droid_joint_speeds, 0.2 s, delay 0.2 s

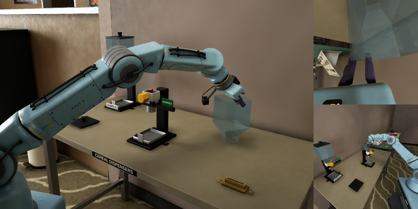R joints 53 54 17 48 -44 50 14, 583 -597 899, 33 -55 -77, 86 51 -1, 23. Torso joints 342. Base. Camera -435 -568 1202, 92 25 -31, 27 -96 0

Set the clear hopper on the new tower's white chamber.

[0.06, -0.03, 0.01, 0.10, 0.02, -0.08, 0.01, 0.68, 0.000, 0.000, 0.000, 0.00]
